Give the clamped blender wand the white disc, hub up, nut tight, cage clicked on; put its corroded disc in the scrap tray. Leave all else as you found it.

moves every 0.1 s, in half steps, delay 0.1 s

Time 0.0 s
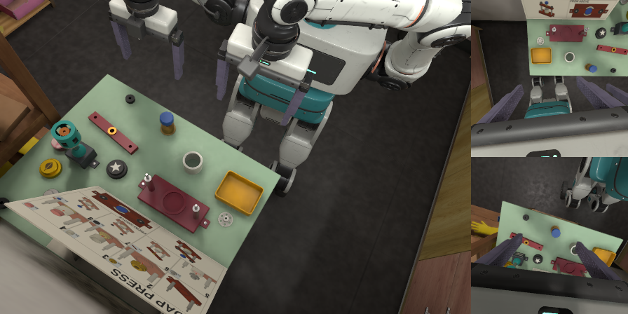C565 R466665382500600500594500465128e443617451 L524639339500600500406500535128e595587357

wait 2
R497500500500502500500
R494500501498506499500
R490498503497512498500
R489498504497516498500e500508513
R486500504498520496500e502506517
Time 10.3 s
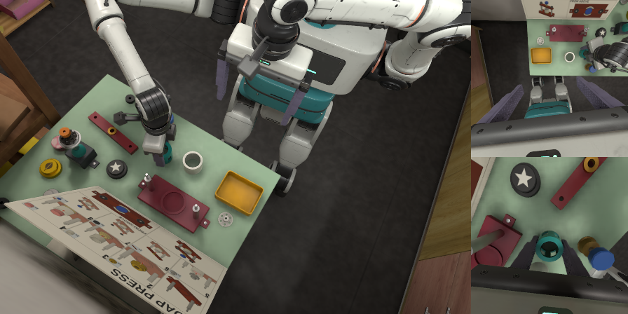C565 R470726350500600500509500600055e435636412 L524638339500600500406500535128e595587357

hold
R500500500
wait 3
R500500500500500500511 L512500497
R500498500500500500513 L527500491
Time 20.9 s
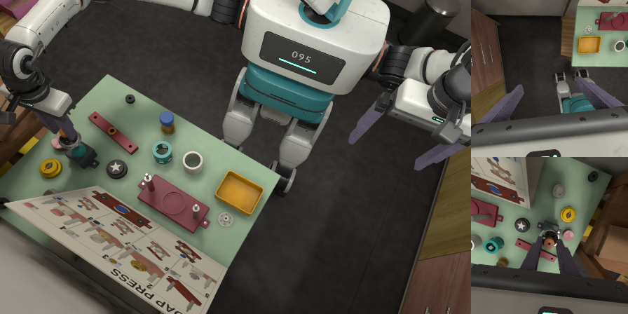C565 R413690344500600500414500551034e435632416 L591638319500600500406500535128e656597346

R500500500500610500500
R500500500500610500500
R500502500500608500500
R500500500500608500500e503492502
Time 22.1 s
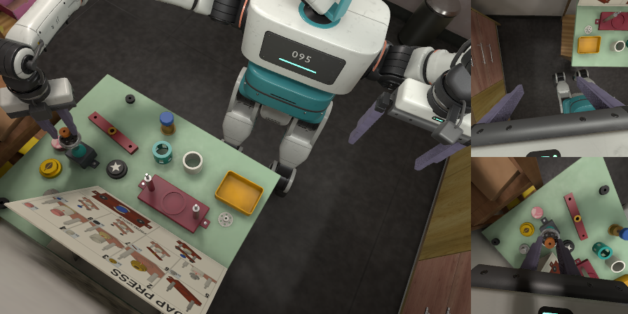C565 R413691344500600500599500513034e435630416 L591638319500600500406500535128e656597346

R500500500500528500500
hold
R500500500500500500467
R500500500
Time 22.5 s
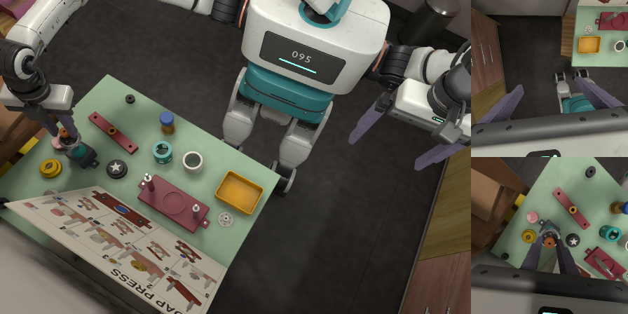C565 R413691344500600500600500500034e435630416 L591638319500600500406500535128e656597346

hold
hold
R500500500500496500500
R500500500500462500500
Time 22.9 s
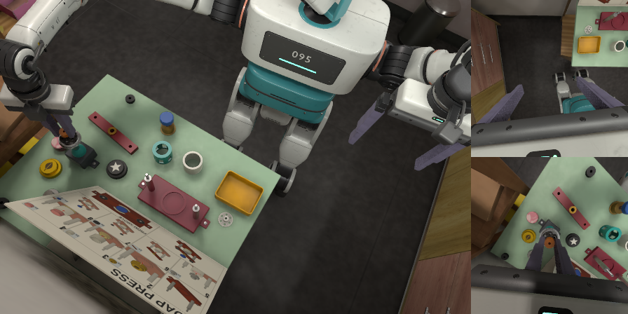C565 R413691344500600500600500501023e435630416 L591638319500600500406500535128e656597346

R500498500500418500500
R500498500500396500500
R500498500500392500500e500500500
R500496500500390500500
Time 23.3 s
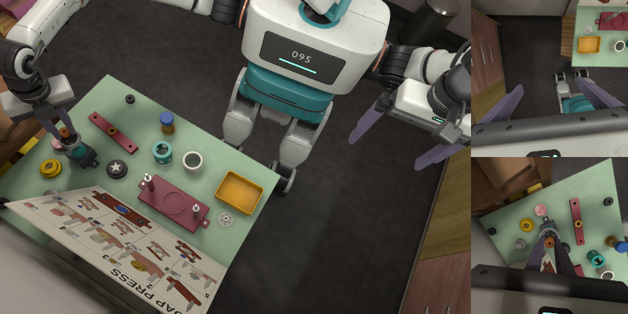C565 R413691344500600500575500566023e435631416 L591638319500600500406500535128e656597346

R498496499500390500500
R498496499500392500500
R498496499500392500500
R498496499500390500500e501498498
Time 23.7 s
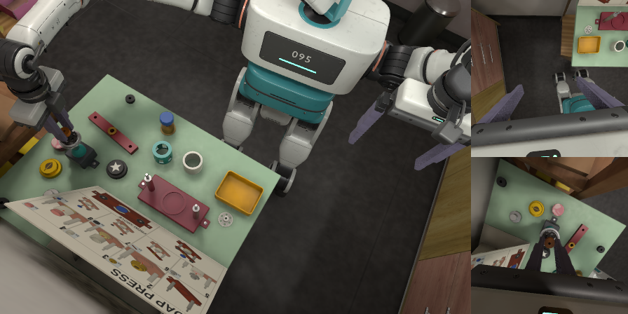C565 R414691345500600500502500600023e435632416 L591638319500600500406500535128e656597346

R498496499500390500500
R498496499502390501500
R498496499502390501500
R498496499500392500500
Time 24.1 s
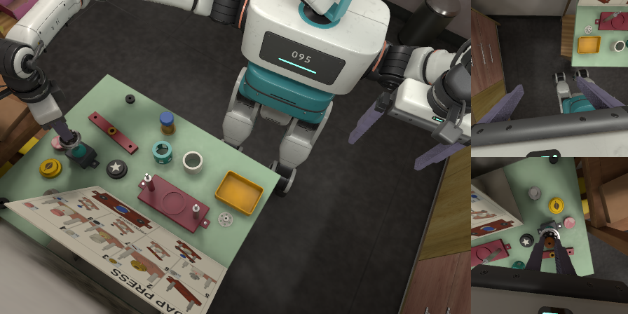C565 R413691345500600500427500568023e435633416 L591638319500600500406500535128e656597346

R498494499499392502500
R498494499500390503500e501496498
R500494497500390503500
R500494497499390502500
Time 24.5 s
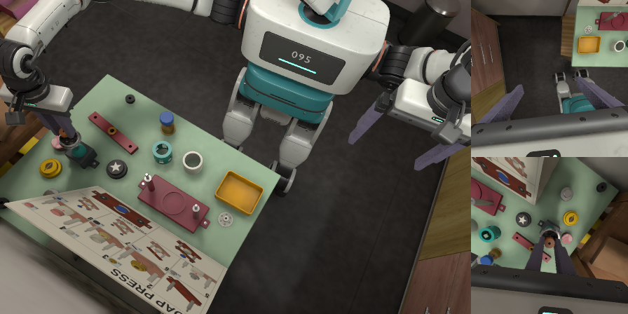C565 R413691345501600500400501492023e434634416 L591638319500600500406500535128e656597346

R500494497499390502500
R500494497499390502500
R500494497499390502500e500500500
R500494497499390502500
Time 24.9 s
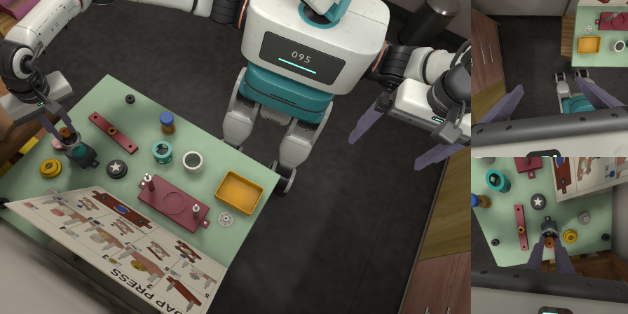C565 R413691345500600501439501420023e434635415 L591638319500600500406500535128e656597346

R501494498499390502500
R501494498499392502500
R501494498499392502500e500496503
R501494498498390499500
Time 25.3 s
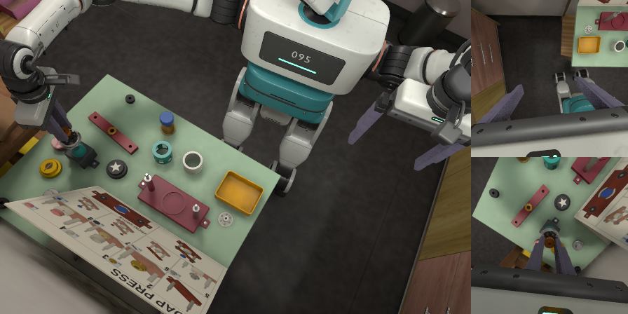C565 R413691345500600501518501402023e434635415 L591638319500600500406500535128e656597346

R500494500498390499500
R500494500498390499500
R500494500498394499500
R500494500498428499500
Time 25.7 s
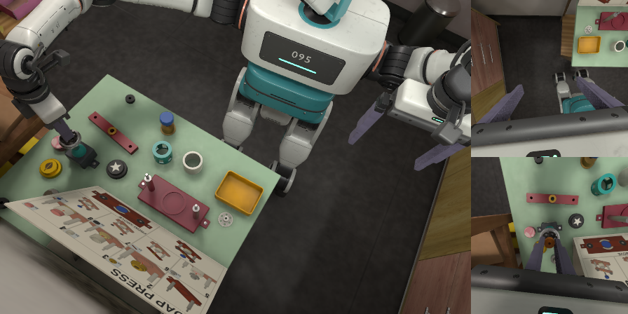C565 R413691344500600501584501446023e434636415 L591639319500600500406500535128e656597346

R500494500498472499500
hold
hold
R500500500500500500500
hold
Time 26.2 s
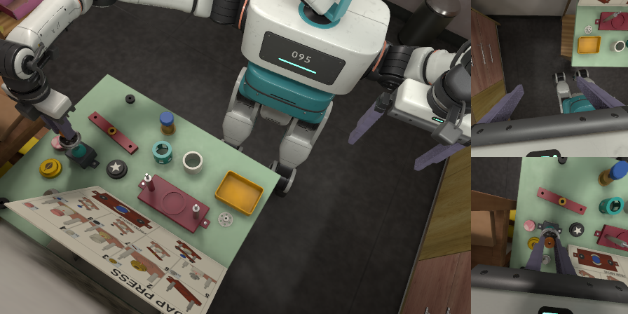C565 R413690344499600501591501458023e434636415 L591638319500600500406500535128e656597346

hold
hold
R500500500500500500500
hold
hold
hold
R500500500500500500511
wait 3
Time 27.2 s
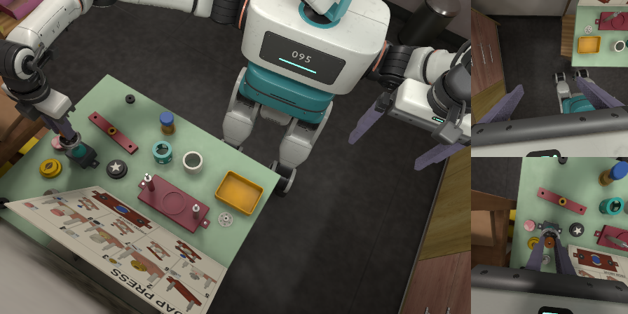C565 R413690344499600501591501458035e434636415 L591639319500600500406500535128e656597346

R500500500500506500500
R500498500498544499500
R500496500498586499500
R500498500500604500500
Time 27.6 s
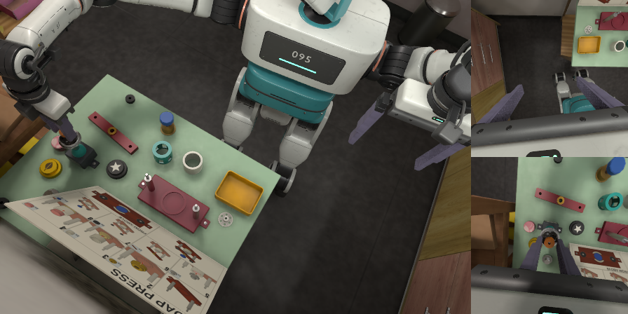C565 R413690344500600500584500446034e434636415 L591639319500600500406500535128e656597346

R500500500500608500500
R500500500500610500500e502492501
R500500500500610500500
R500498500500608500500
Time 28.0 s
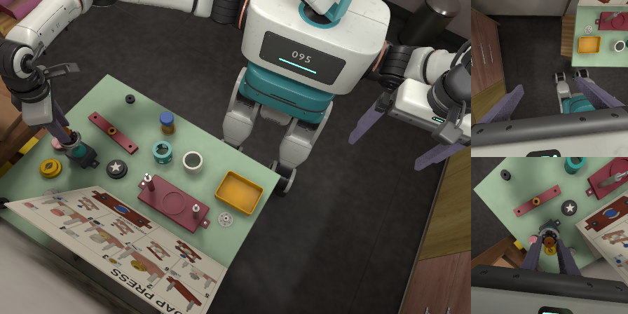C565 R413690344500600500508500400034e434635415 L591638319500600500406500535128e656597346

R500500500500608500500
R500502500500610500500
R500502500500610500500
R500500500499610502500e502490507
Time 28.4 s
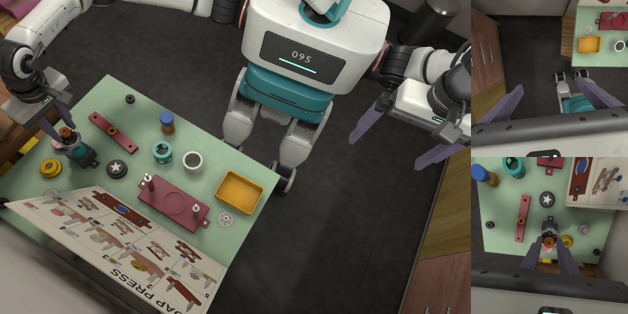C565 R413690344500600501432500427034e434636415 L591639319500600500406500535128e656597346

R500500500499610502500
R500498500498608499500
R500500500498608499500
R500502500500610500500
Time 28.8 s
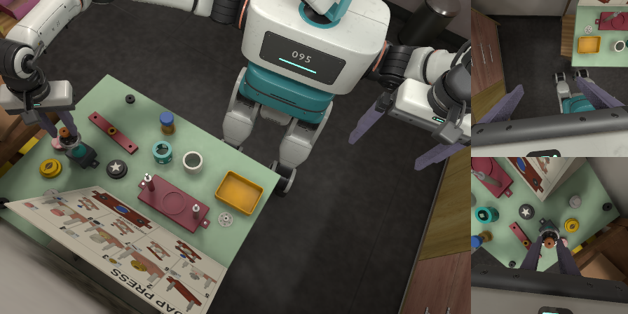C565 R413690344500600500400500501034e434634416 L591638319500600500406500535128e656597346

R500502500500610500500
R500500500500608500500
R500500500500608500500e502492501
R500500500500610500500
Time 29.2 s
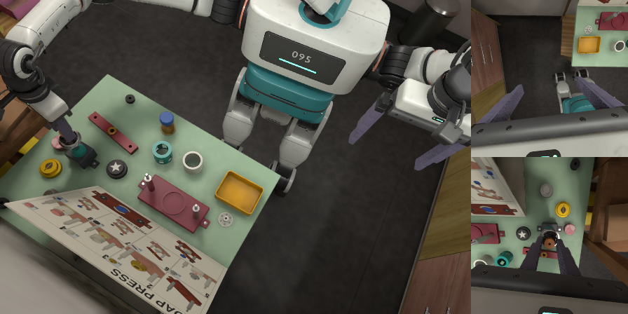C565 R413690344500600500426500568034e434635416 L591638319500600500406500535128e656597346

R500500500500610500500
R500500500500610500500
R500500500500610500500
R500500500500608500500e503492502
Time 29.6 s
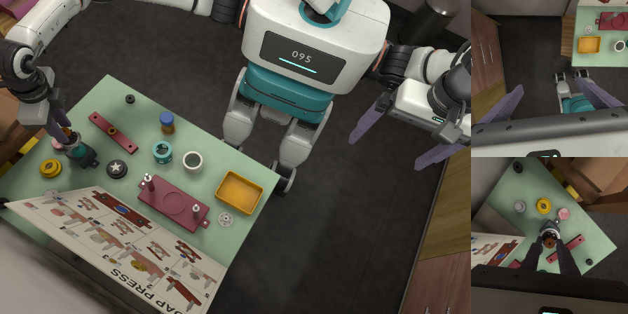C565 R413690344500600500512500599034e434633416 L591639319500600500406500535128e656597346

R500500500500608500500
R500500500500610500500
R500500500500610500500
R499500502500608500500
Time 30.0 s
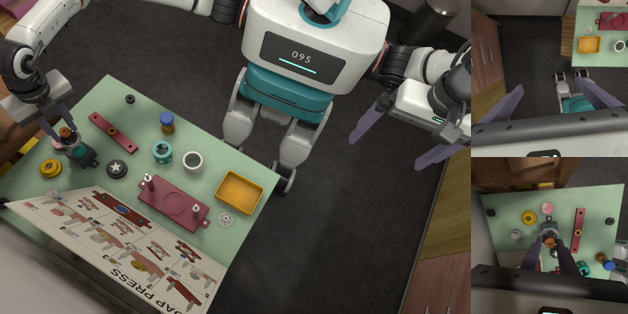C565 R413690344500600500581500558034e435632416 L591638319500600500406500535128e656597346

R500500500500604500500e503490502
R500502500500568500500
R500500500500524500500
R500500500500504500500
